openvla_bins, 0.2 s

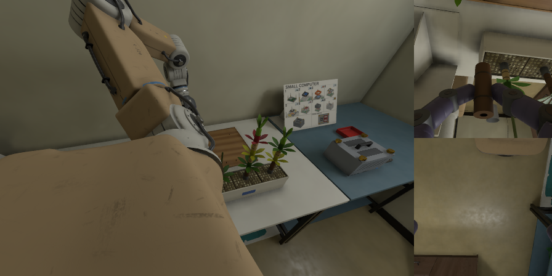R 381 354 60, 0 76 65, -23 -63 74, 126, tips 0 -74 146, 0 74 147. L -61 -11 577, 22 95 23, 90 -29 34, 11, tips 0 14 145, 0 -14 146. Base. Head 77 40. Camera 615, 0 -76 -65

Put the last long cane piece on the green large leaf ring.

128 128 128 128 128 128 255 128 128 128 128 128 128 157 127 101 128 129 129 1 128 128 128 128 128 128 128 128 128 128 128
